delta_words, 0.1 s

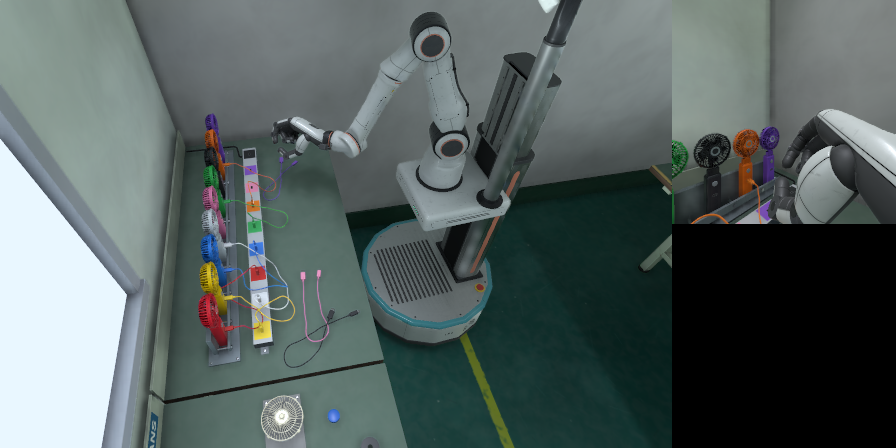R -226 948 1150, -79 60 -6, -46 -54 71, 6, tips 24 47 155, 25 86 157, 9 62 105, -14 57 94, -30 56 85. Base. Camera 1137, -1 77 64, 100 1 0

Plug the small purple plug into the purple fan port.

R left 3 down 2 away 7 tipaway 6 ccw 7 tipleft 1 open 1t500500500i500500500m500500500r500500499l500500500 B500500500
